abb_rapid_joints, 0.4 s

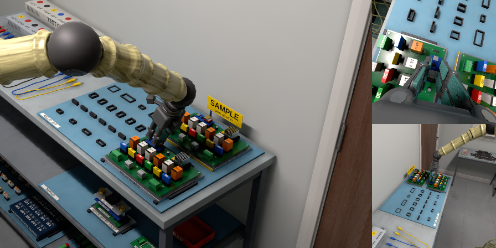R joints 132 55 13 91 -30 -50 -97, 718 -511 77, 4 42 -91, 100 -6 1, 21. Torso joints 703. Base. Camera -364 -1565 1147, 63 54 -56, 68 -73 6
MoveAbsJ [131.7,55.2,12.9,90.7,-29.8,-50.4,-97.0], vmax, fine, tool0;
g_MoveTo 20.7;
Set_torso [703.1];
Set_base [0.0,0.0,0.0];

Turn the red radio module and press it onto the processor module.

MoveAbsJ [127.6,55.1,14.8,89.1,-28.8,-49.9,-98.8], vmax, fine, tool0;
g_MoveTo 0.0;
Set_torso [702.0];
Set_base [-0.1,0.0,0.0];
